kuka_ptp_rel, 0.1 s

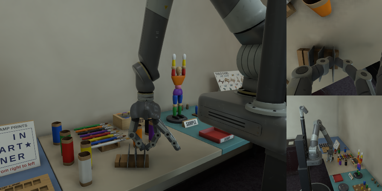R joints -78 35 -37 136 48 29 105, 321 255 66, 0 0 -100, -46 -89 0, 0, tips 0 -12 176, 30 114 166, 0 9 178, -30 117 163. Torso joints 746. Base. Camera -312 592 403, 87 -45 -20, -46 -89 0

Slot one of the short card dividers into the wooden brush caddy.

PTP_REL {A1 -0.44, A2 -0.31, A3 -0.50, A4 0.09, A5 -0.55, A6 0.30, A7 0.35}
GRIP(0.5)
SET_index({index_x 0.0, index_y -1.2, index_z 1.2})
SET_ring({ring_x 0.0, ring_y -2.3, ring_z 1.2})
